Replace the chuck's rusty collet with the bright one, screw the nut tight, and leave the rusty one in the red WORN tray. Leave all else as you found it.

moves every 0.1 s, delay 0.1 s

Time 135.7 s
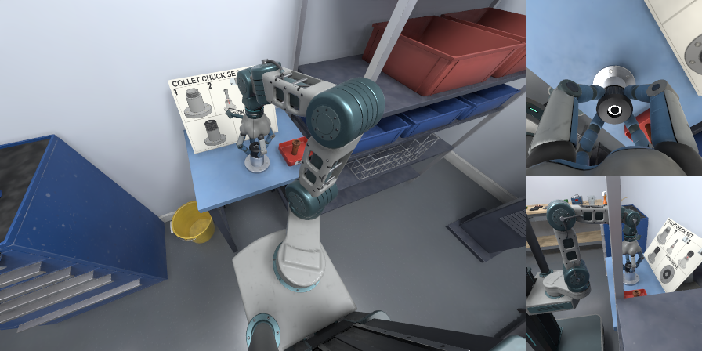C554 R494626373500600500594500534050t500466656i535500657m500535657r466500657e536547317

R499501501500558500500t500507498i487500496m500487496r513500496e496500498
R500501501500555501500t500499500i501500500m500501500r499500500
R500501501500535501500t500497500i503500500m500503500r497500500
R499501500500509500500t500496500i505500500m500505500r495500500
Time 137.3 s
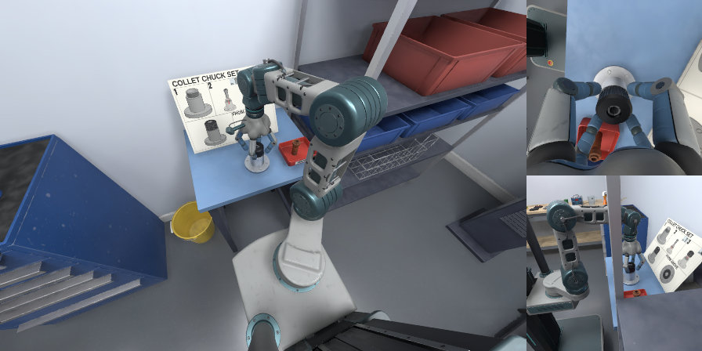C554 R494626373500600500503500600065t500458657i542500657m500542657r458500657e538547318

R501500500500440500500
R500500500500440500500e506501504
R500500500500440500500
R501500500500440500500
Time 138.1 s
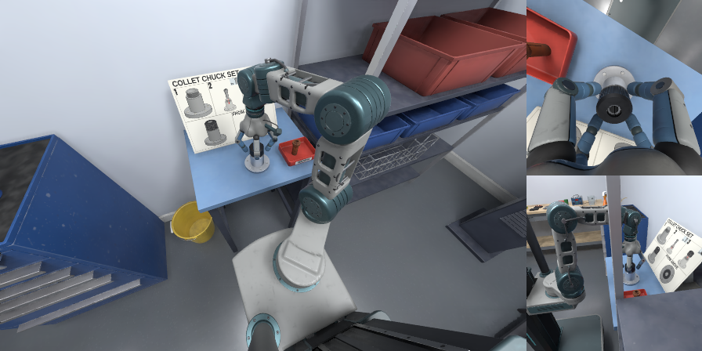C554 R494626373500600500402500481065t500458657i542500657m500542657r458500657e541547320

R500500500501440500500
R500500499501440500500
R500500499500440500500
R500499500500440500500t500505500i495500500m500495500r505500500
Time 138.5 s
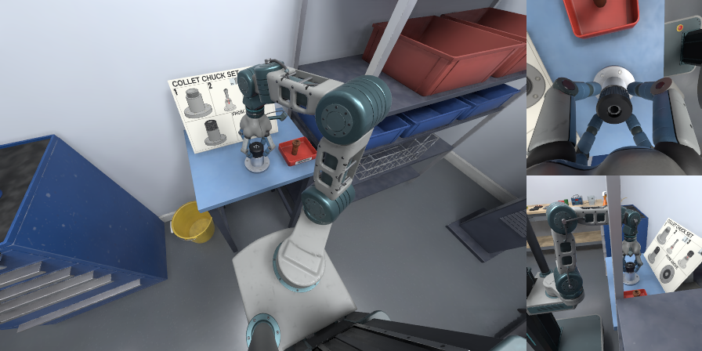C554 R494626373500600500454500411065t500458657i542500657m500542657r458500657e542548320

R500499500500440500500
R500500500500444500500t500505500m500495500r505500500
R500500500500465500500t500505500i496500500m500495500r505500500
R500500500500487500500t500499500i496500500m500495500r500500501
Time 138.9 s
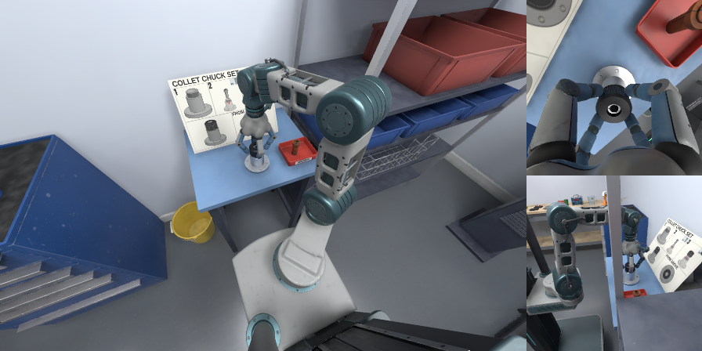C554 R494626373500600500539500408057t500462657i538500657m500538657r462500657e542548321

Rt500501500i499500500m500499500r501500500
Rt500513495i483500494m500483493r518500493
R500500500501505500500t500525490i466500484m500466484r536500483
R500500500500525500500t500532484i455500474m500455473r546500473
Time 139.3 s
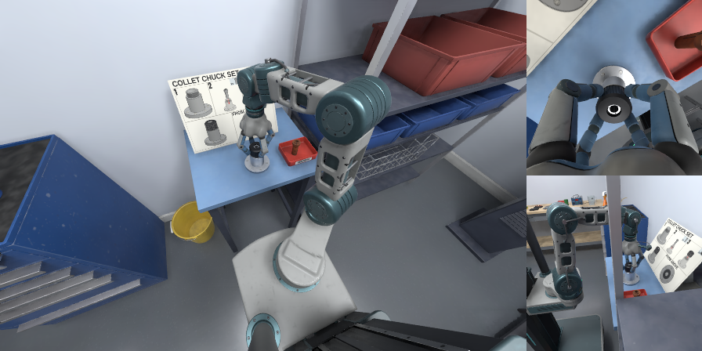C554 R494626373500600500549500413053t500464657i536500657m500535657r464500657e542548321

R500499500500547500500
R500499500500558500500i457500474
R500499500501561500500
R500499500500561500500e501501500
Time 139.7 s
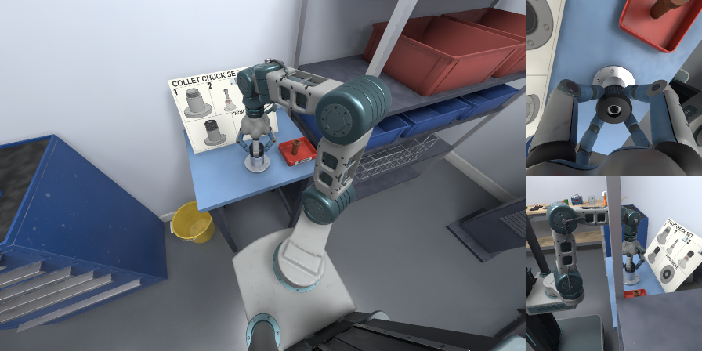C554 R494626373500600500493500400050t500465656i534500657m500534657r465500657e541548320

R500499500500560500500
R500499500500560500500
R500499500500560500500
R500499500500560500500
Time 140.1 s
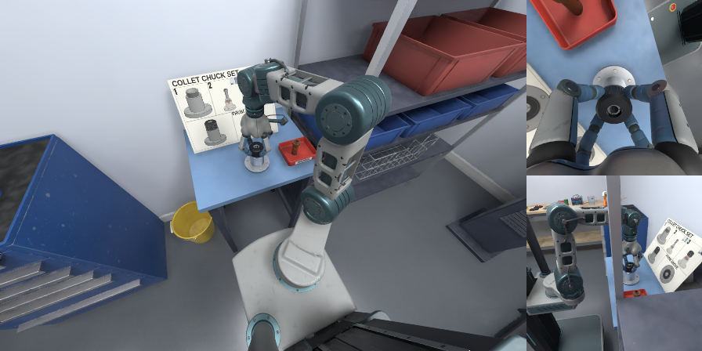C554 R494626373500600500418500443050t500465656i534500657m500534657r465500657e541547320

R500499500500560500500
R500499500500560499500
R500499500500560499500e499500501
R500499500500561500500
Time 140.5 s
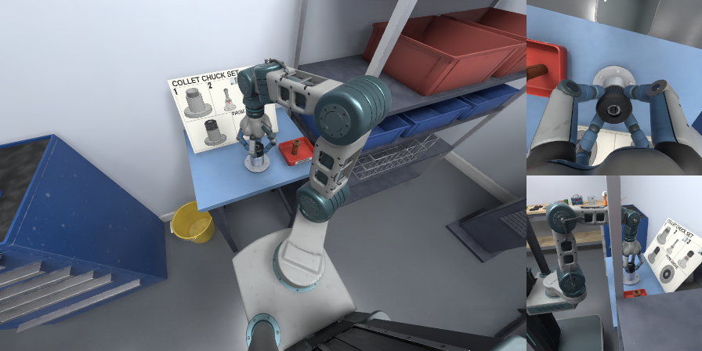C554 R494626373500600500404500529050t500465656i534500657m500534657r465500657e540547319

R500499500500560501500
R500499500499560500500
R500499500499560500500
R500499500500560500500
